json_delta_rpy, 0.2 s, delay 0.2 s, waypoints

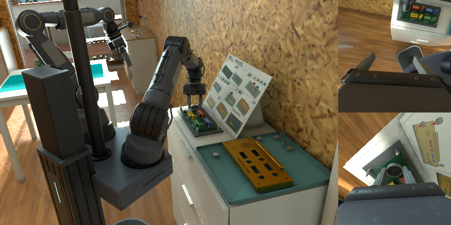R 573 -2 847, -6 -3 -100, 42 -91 0, 46. L 336 213 1123, 27 -15 -95, -50 -86 0, 110. Base. Camera -556 -875 1493, 66 62 -43, 66 -75 -7

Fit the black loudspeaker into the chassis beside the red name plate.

{"right": {"position": {"x": 3.0, "y": 0.7, "z": -2.8}, "rotation": {"roll": -2.8, "pitch": 5.9, "yaw": -0.2}, "grip": 0.33}, "left": {"position": {"x": -0.1, "y": -0.7, "z": 0.0}, "rotation": {"roll": 0.4, "pitch": -0.1, "yaw": 0.3}}}
